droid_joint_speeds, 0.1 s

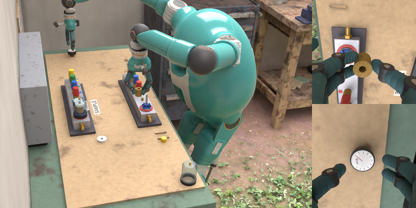R joints 112 87 -121 70 119 -70 89, 493 -551 73, 0 0 -100, -6 -100 0, 53, tips 0 -35 146, 12 34 147, -12 34 147. L joints 110 71 -77 122 -73 87 68, 388 164 165, 1 0 -100, 99 -11 1, 18, tips 0 18 145, 12 -16 146, -12 -17 146. Torso joints 456. Base. Camera 909 1496 973, -35 -78 -52, -92 39 5

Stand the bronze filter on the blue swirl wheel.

[0.00, 0.00, 0.00, 0.00, 0.00, 0.00, 0.00, 0.58, 0.000, 0.000, 0.000, 0.000, 0.000, 0.000, 0.000, 0.000, 0.000, 0.04, -0.06, 0.06, 0.40, 0.04, -0.08, 0.46, 0.98, 0.000, 0.000, 0.000, 0.000, 0.000, 0.000, 0.000, 0.000, 0.000, 0.000, 0.000, 0.000, 0.00]
